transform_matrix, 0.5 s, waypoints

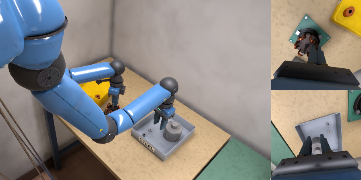R 567 -260 1015, 1 0 -100, 9 100 0, 31. L 544 18 962, 0 0 -100, 86 51 0, 5. Base. Camera -97 -648 1810, 59 50 -63, 70 -71 10
right matrix: -0.996 0.088 0.005 0.567 0.088 0.996 0.003 -0.260 -0.005 0.003 -1.000 1.015; gripper: 0.031
left matrix: -0.506 0.863 0.000 0.544 0.863 0.506 -0.003 0.018 -0.002 -0.001 -1.000 0.962; gripper: 0.005
base: 0.000 0.000 0.000

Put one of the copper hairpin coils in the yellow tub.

right matrix: -0.995 0.096 0.005 0.567 0.096 0.995 0.003 -0.260 -0.005 0.003 -1.000 1.016
left matrix: -0.506 0.862 0.000 0.543 0.862 0.506 -0.002 0.030 -0.002 -0.001 -1.000 1.017; gripper: 0.000
